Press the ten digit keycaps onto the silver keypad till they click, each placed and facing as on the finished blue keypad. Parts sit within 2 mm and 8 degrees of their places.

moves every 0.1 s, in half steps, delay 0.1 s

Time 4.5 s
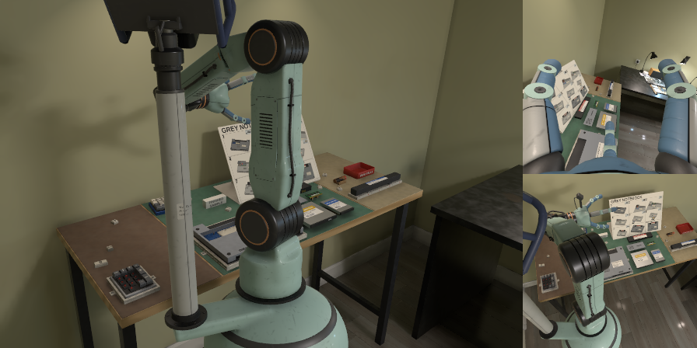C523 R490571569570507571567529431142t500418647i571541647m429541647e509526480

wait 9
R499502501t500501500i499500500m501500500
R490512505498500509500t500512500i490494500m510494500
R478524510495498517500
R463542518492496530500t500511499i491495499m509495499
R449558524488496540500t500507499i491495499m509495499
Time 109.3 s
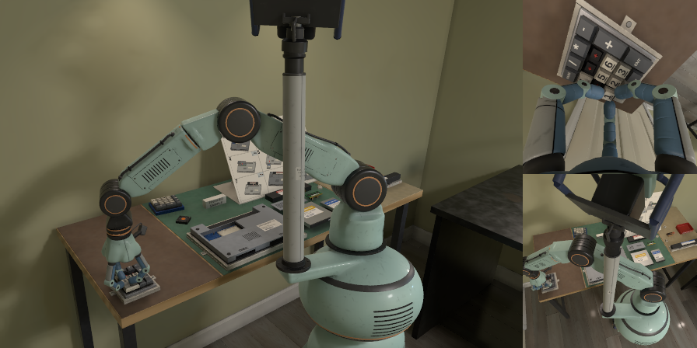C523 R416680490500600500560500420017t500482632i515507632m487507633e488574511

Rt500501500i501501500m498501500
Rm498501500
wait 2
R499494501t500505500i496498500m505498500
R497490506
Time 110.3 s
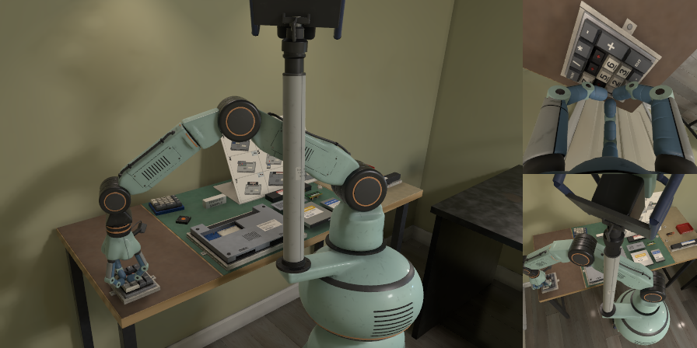C523 R416679491500600500560500420008t500488633i511506633m490506633e488573511

R500502500t500505500i496497500m505497500
Rt500505500i496497500m504497500
R500504500t500505500i495497500m503498499
R500506500t500503497i496498497m505497496
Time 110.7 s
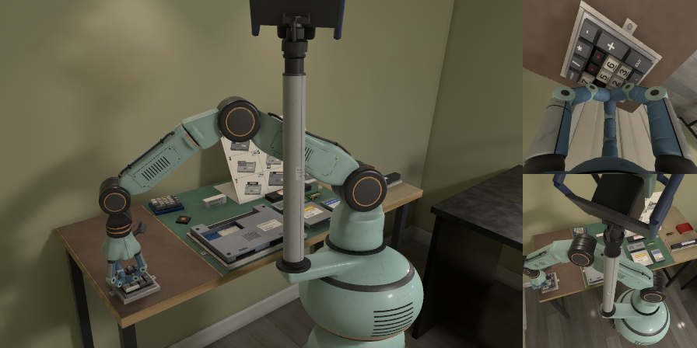C523 R416679491500600500560500420000t500492634i508504634m494504634e488573511

R500506500t500504497i495498496m506496496
R500504500t500506495i492496493m509494493
R500504500500508500500t500512491i485492487m516490486
R500504500500514500500t500517486i479488479m521487478
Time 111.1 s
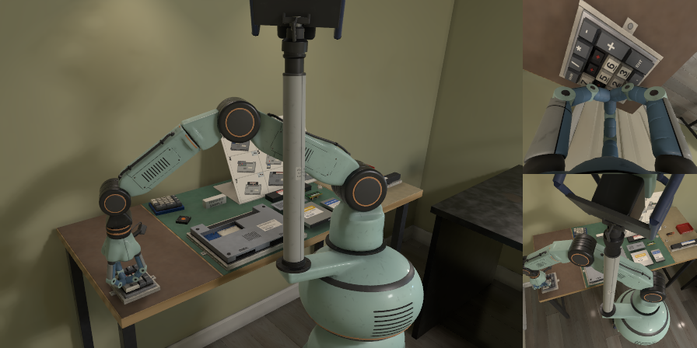C523 R416680491500600500559500420000t500493633i507504633m495503633e488574511

R500504500500514500500i478488479m521487478
R500502500500512500500i479489480m521488479
Rt500515488
Rt500514489i481490483m519488482
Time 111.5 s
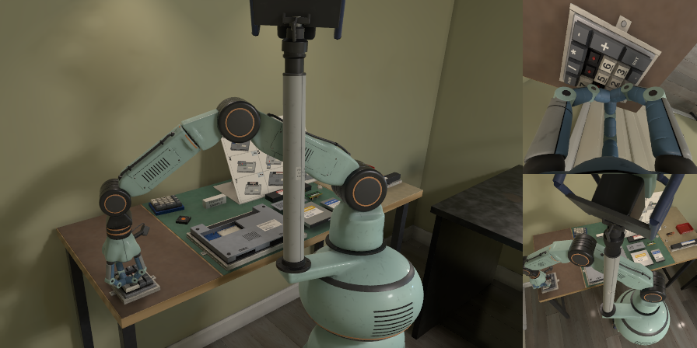C523 R416680491500600500551500414000t500494632i506503632m495503633e487574511

R500504500t500510492i487492488m514492487
R500506500t500505496i492495494m509495493
R500512500
R500516500t500511491i485491486m516491485
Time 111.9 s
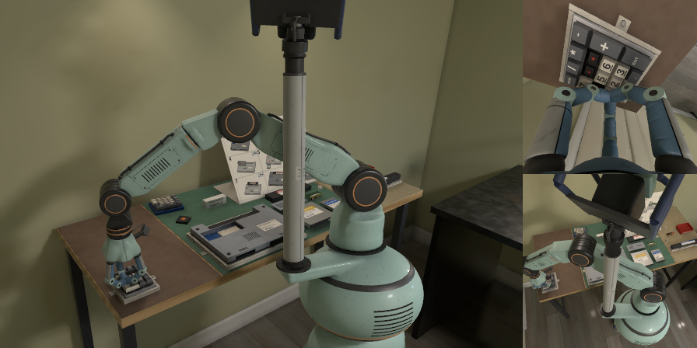C523 R416681491500600500551500414000t500494632i506503632m495503632e487574511

R500520500t500515488i480489481m520489480
R500524500
R501524501501500499500t500516489m521488481
Ri480489482
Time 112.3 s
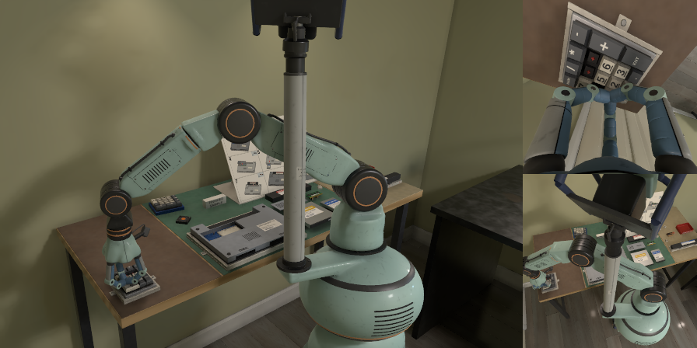C523 R416681491499600500551500414000t500494631i506503631m495503631e487574511

hold
hold
R500506503t500513491i482491485m518489484
R503486505500502500500t500501497i494498494m505497494
R514464526500506506500t500487501i509506499m489506499
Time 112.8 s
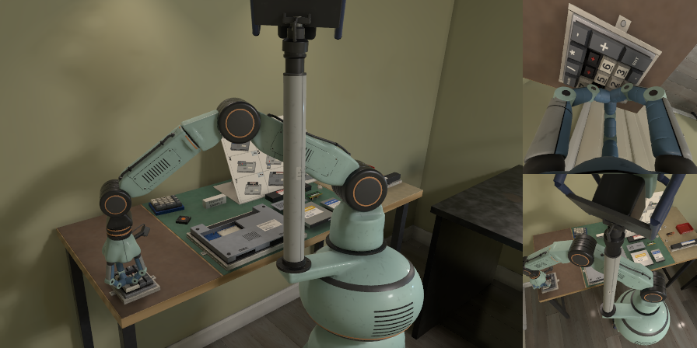C523 R416681491500600500551500414000t500494632i506503632m495503632e487574511

R528446552501510514500t500485501i515509501m484509501
R544456574501514520500t500484502
R550474585500516521500
R552484592498518520500t500496500
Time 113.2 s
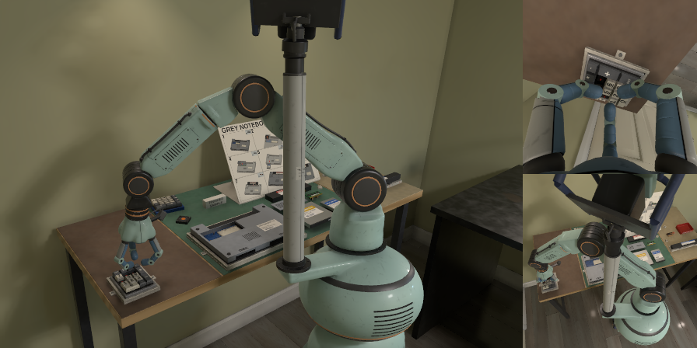C523 R423672504488599501543506410027t500478633i519511632m481511633e496560518

R552486595498520520500
R552488595498520517500
R552490592499518513500
R552492592500518508500
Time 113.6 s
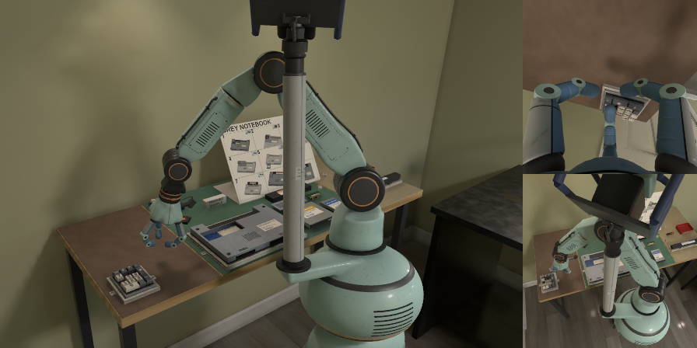C523 R434669525474597502528509404032t500476633i521512633m479512633e509548530

R552494592500518506500
R550496594500520503500
R550498594500520500500
R550500594501520499500
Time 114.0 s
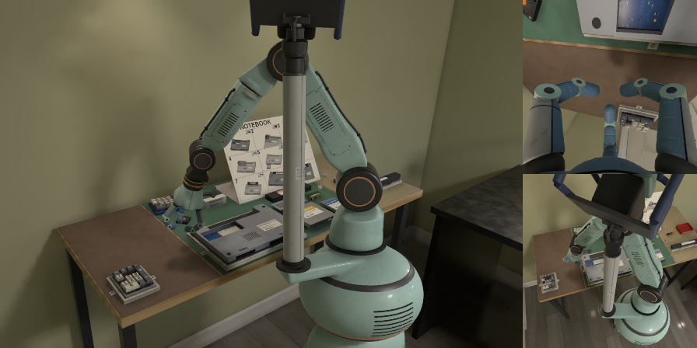C523 R445668545470595505514510401032t500476633i521512633m479512633e519542538

R552500595503520497500
R553500593503520494500
R554498592501520496500
R560498589501520496500
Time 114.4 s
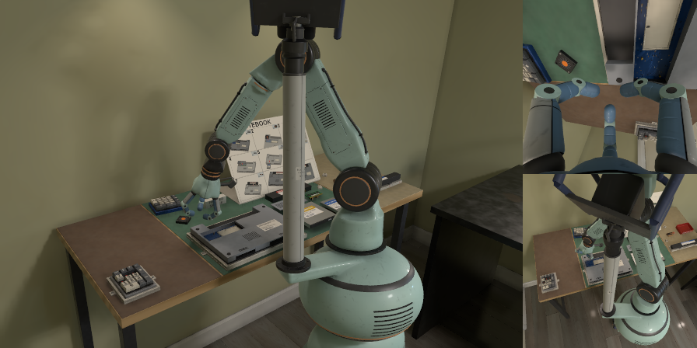C523 R457668566473596510499510401032t500476633i521512633m479512633e525540546

R564500587501520496500
R567500584501520496500
R569500581501520496500
R575500575503520497500
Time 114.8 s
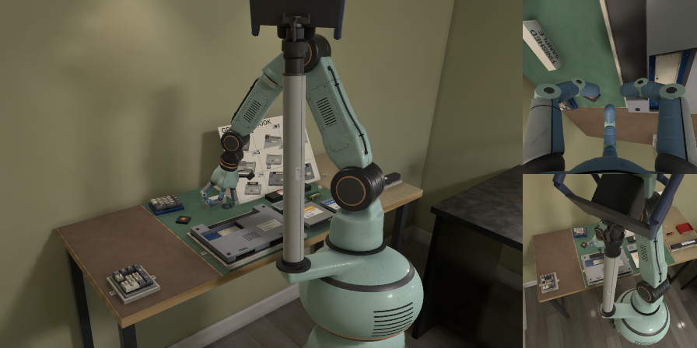C523 R472668585477596514484510402032t500476633i521512633m479512633e532539552

R578498572503520497500
R582498571501520496500
R582500571501520496500
R582500571503520497500
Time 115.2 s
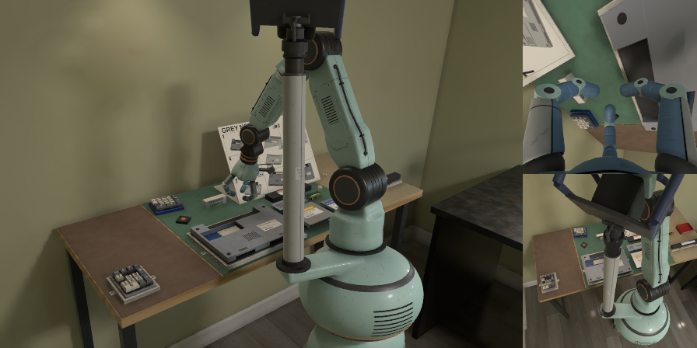C523 R489668601482597517470511405032t500476633i521512633m479512633e539538556

R582500571503520497500
R582500571503520497500
R582500571503520497500
R583500569503520497500
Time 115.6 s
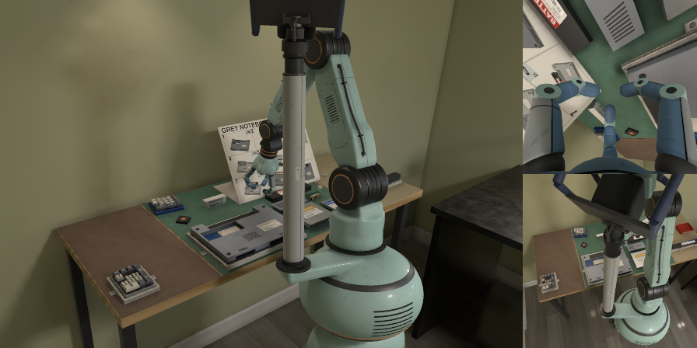C523 R507668616486597521456513411032t500476633i521512633m479512633e545538560

R583500569503520497500
R582502571501520499500
R582504571499518499500
R582508571496518499500
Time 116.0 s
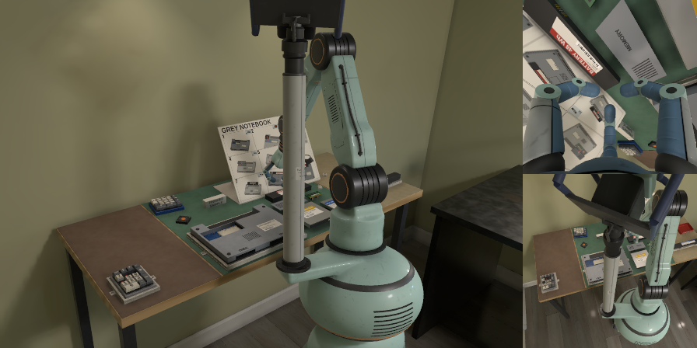C523 R525668631490597523443513419032t500476633i521512633m479512633e551539566

R582510571493520496500
R582512571490520496500
R582514571487520496500
R580518569484520497500
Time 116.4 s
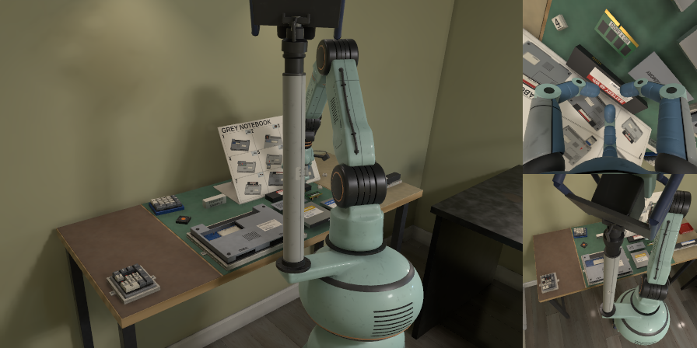C523 R543670647494598517432509427032t500476633i521512633m479512633e556544576

R579520568483518495500
R574520567481518494500
R567522560484516494500
R547524540490510496500
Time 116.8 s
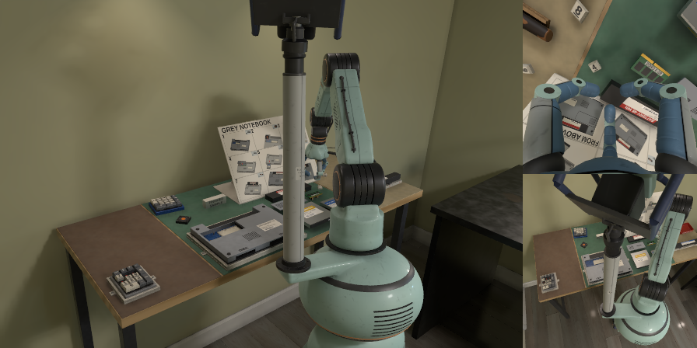C523 R561674661498600504423501437032t500476633i521512633m479512633e562556590

R525522520496506499500
R509514508
hold
R499500499501500499500
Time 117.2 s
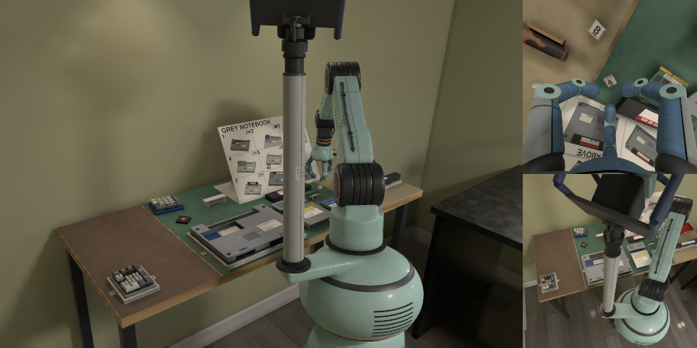C523 R566678665499600500420500440032t500476633i521512633m479512633e565563596

hold
hold
hold
R500512500
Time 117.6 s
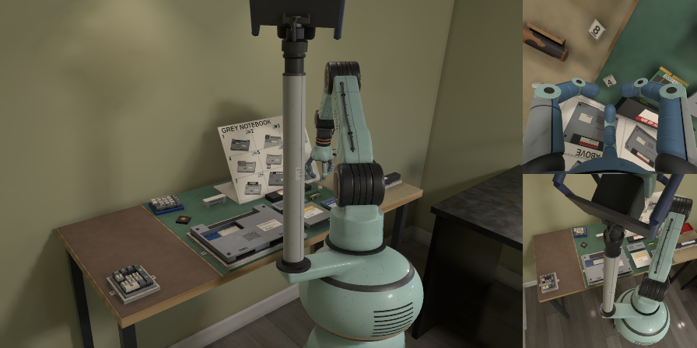C523 R566678665500600501420500440032t500476633i521512633m479512633e565563596

R501526499
R501534499
R501536499499502499500
R500530500
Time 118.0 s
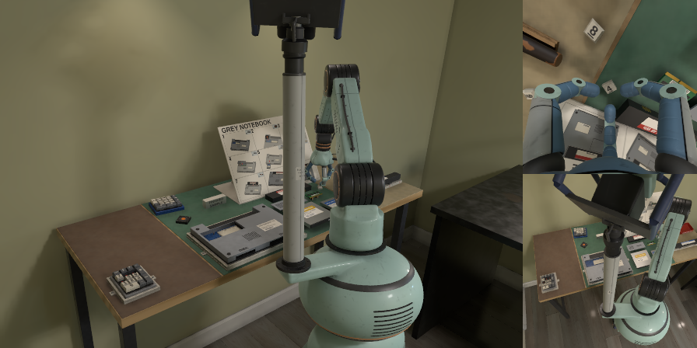C523 R566684665500600500420500440032t500476633i521512633m479512633e565565598

R500524500500500500500
R500512500
R500504500
hold
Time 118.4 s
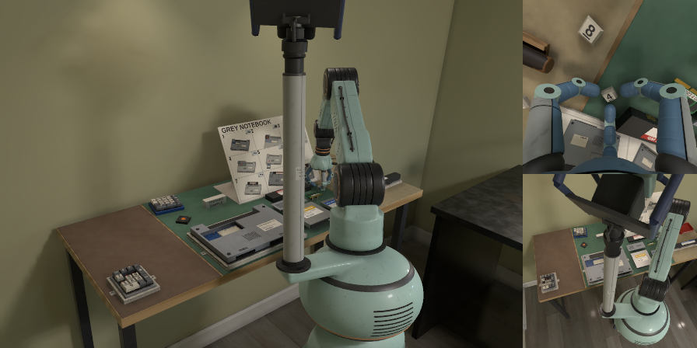C523 R566688665500600500420500440032t500476633i521512633m479512633e565568600

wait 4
Rt500506500i495498500m505497500
hold
Ri496498500
Rt500503500i496497500m505497499
Rt500503500i496497500m505497499
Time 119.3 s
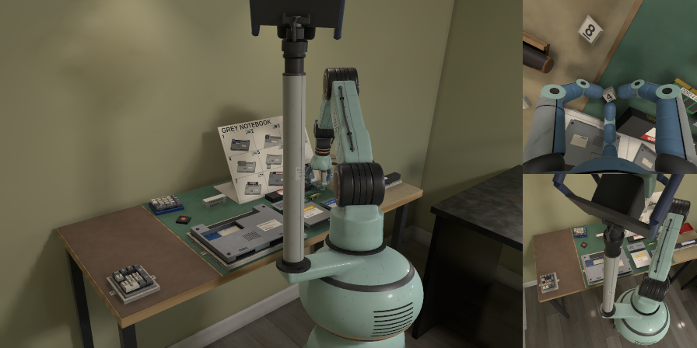C523 R566688665500600500420500440022t500481632i517510633m484510633e565568600

Rt500503500i496497500m505497500
Rt500499500i495497500m500499500
Ri495497500
Rt500502498i497499498m503498497
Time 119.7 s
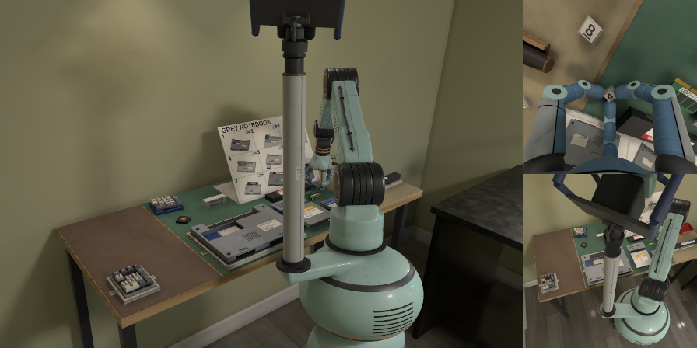C523 R566688665500600500420500440016t500482633i513507633m487508634e565568600

Rt500504498m505498497
hold
hold
R496482496i498498498
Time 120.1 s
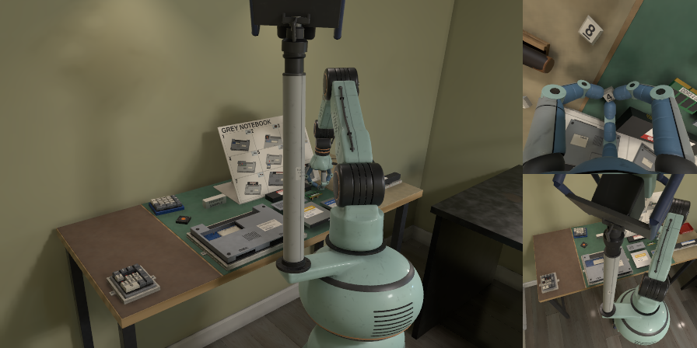C523 R566688665500600500420500440016t500482633i512507633m486508633e565568600

R491462489
R479446476
R467440462
R452442452503494503500
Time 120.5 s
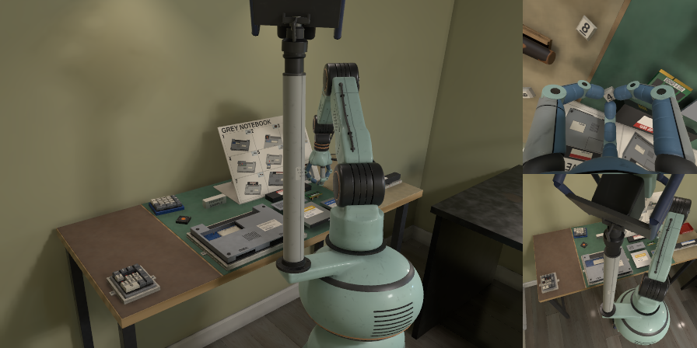C523 R563681662500600500420500440016t500482633i513507633m486508633e564563596

R439452448507488504500i497498498m505496497
R425468443512482505500
R413482441516474506500t500504498
R412488442517472505500
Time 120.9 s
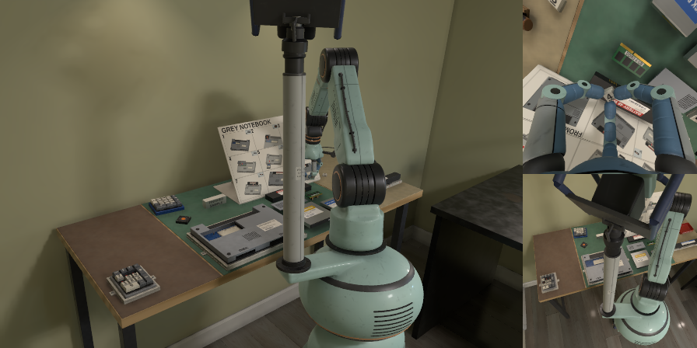C523 R550671651498600506425502434016t500482633i513507633m486508633e558550584

R411490444517472505500i496497497
R408492441517470505500m505495496
R408492441516470503500
R408494441514470502500
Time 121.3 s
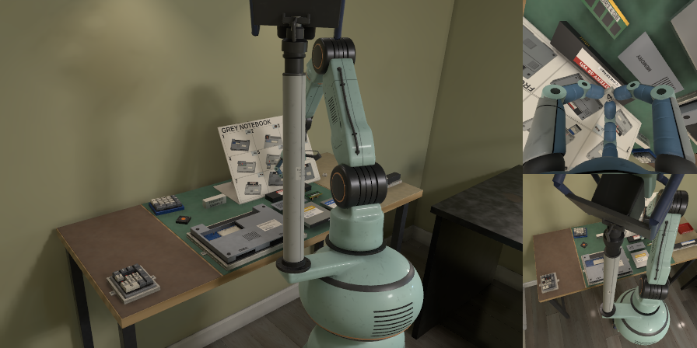C523 R530669639492598519441511420016t500482633i513507632m486508633e552543572

R408496441510470501500
R408498441504470501500
R410500438500470500500
R417500431499470499500
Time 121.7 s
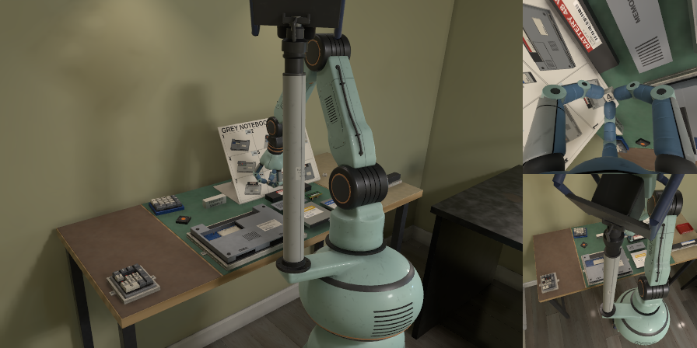C523 R510668626487596524461517410016t500482633i513507632m486508633e546540565

R424500423499470499500
R432500417497470500500
R436500413497470500500i497497498
R439500410499470499500
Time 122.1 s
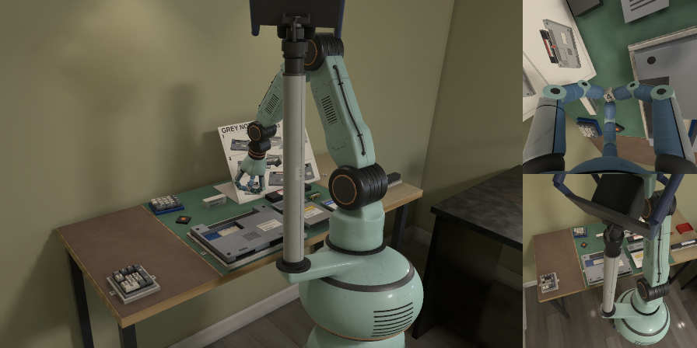C523 R493667609483596520483517403016t500482633i513507632m486508633e541539559

R437500408499470499500
R437500411499470501500
R439502410499470501500
R440502411500470500500
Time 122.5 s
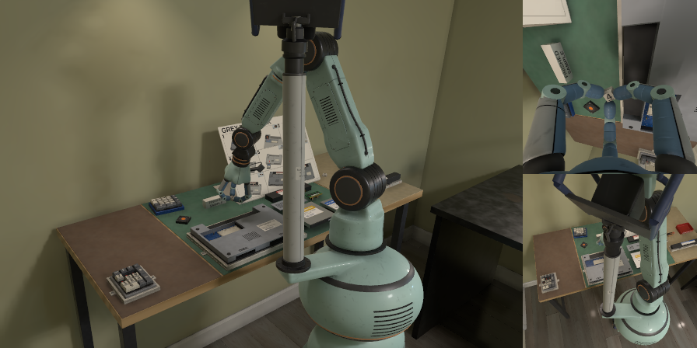C523 R479667589480597516506517402016t500482633i513507632m486508633e536538553

R439500410500470500500
R437500411499470501500
R439502413500470503500
R439502410500470503500i498498499
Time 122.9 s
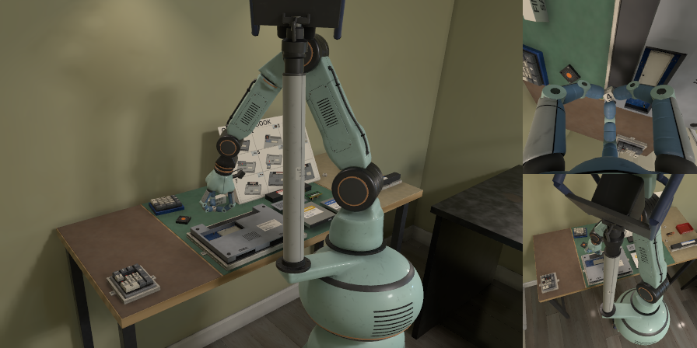C523 R465667570477597512528518406016t500482633i513507632m486508633e530538547

R437500408500470503500
R439500410500470506500
R439502410502470504500
R439502410501470501500
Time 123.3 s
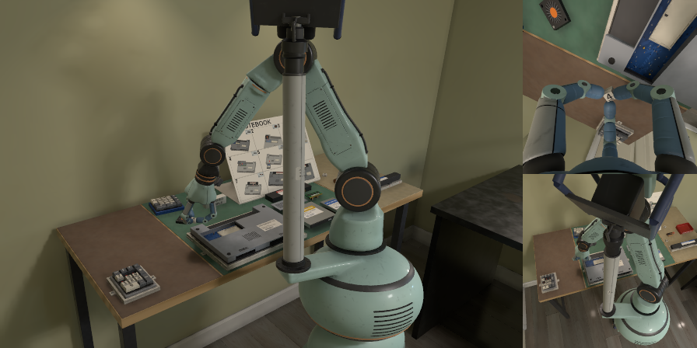C523 R451667550473596507548520415016t500482633i513507633m486508633e523540541

R439504410501470499500
R437506411503470494500
R437508411502470491500
R437510411504472487500
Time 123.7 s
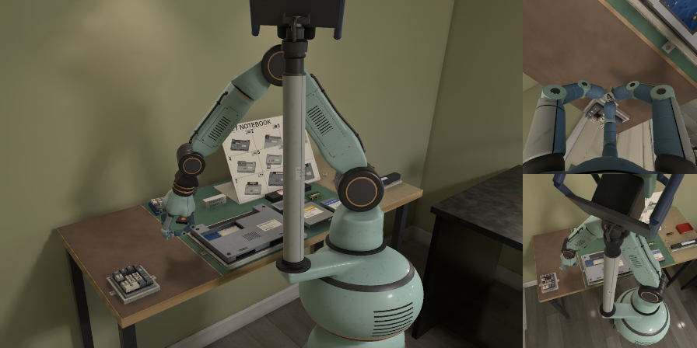C523 R437668530474596503567521428016t500482633i513507633m486508633e513545533

R439510413503472484500
R437512414502472480500
R439512418502472480500
R442516421500472479500
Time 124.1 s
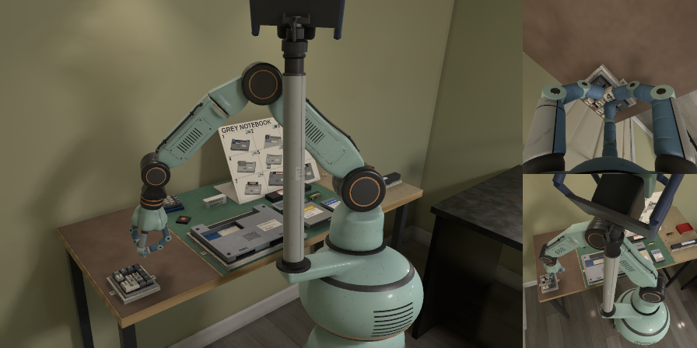C523 R424670511486599501583513445016t500482633i513507633m486508633e500556523

R451520429500476482500
R465524452499484489500
R482526475498492496500
R494516492499498499500
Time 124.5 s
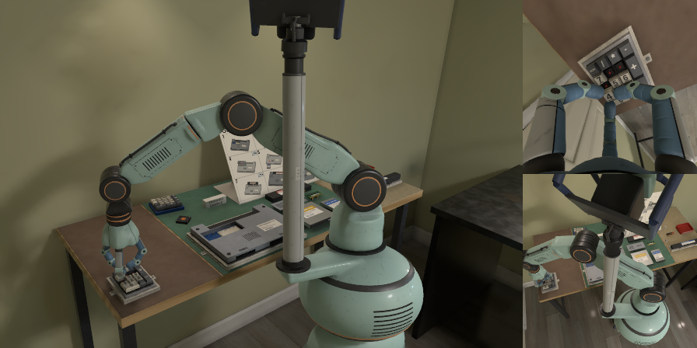C523 R414675496499600501592501461016t500482633i513507633m486508633e488572514

hold
hold
hold
hold
hold
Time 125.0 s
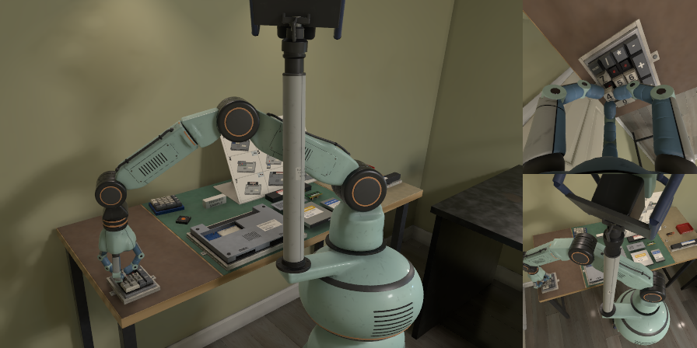C523 R413677495500600500592500461016t500482633i513507633m486508633e487574513

hold
R500508500i499499499
R500516500
R500518500i499499500m504496497
R500514500
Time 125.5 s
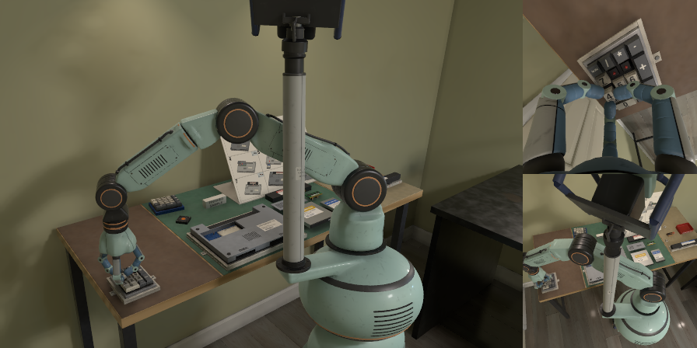C523 R413679495500600500592500461016t500482633i513507632m486508633e487575513

R500508500t500503498
hold
hold
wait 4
Rt500502499i500500499m502498499
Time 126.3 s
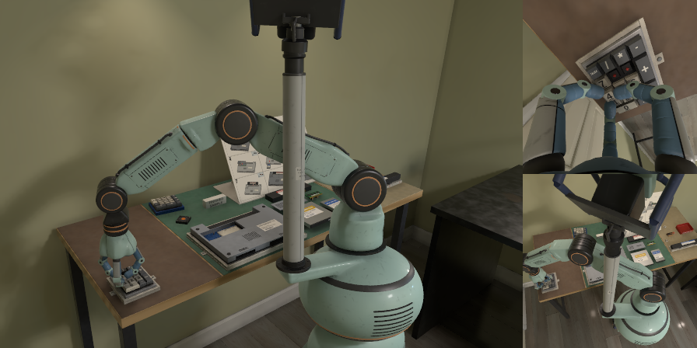C523 R413680495500600500592500461016t500482633i513507633m487508633e486576513

Rt500501500i499500500m501500500
Rt500498500i502501500m498501500
Rt500497500
Ri502501500
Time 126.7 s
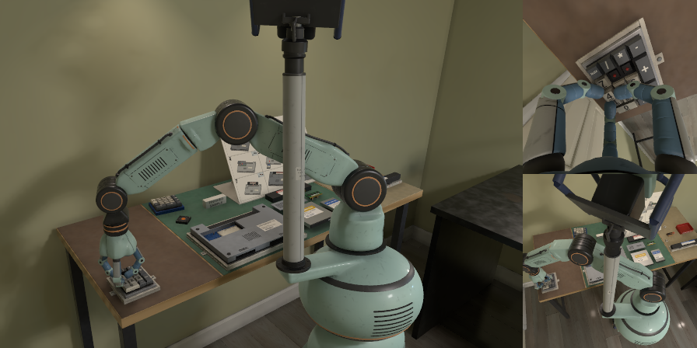C523 R413680495500600500592500461018t500481633i514507633m486508633e486576513

Rt500501500i502502500m498501500
hold
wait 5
R500494500t500506499i495497499m505497499
R499490501
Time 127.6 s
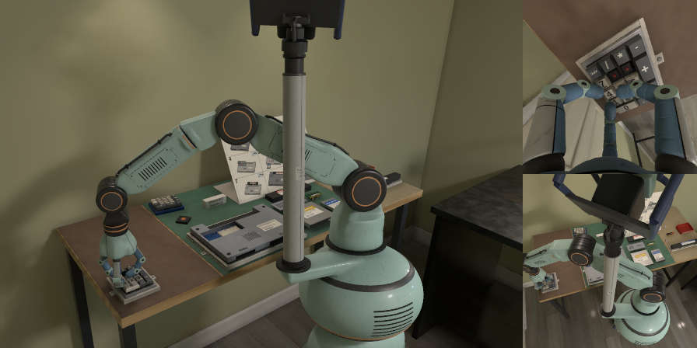C523 R413680495500600500592500461021t500481633i516509633m484510633e486576513

Ri495497500
Rt500504500i496498500m504497500
Rt500504500i496498500m504497500
Rt500504500i496497500m504498500
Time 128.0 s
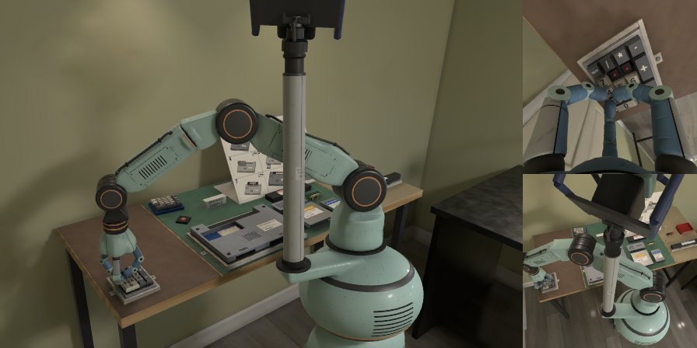C523 R413679495500600500592500461009t500488632i511506633m489507632e487575513

R501502501t500504500i496497500m505498500
R501504501t500504500i496497500m504498500
R500504500i498499500m502499500
R500506500t500502498i496498497m503498497
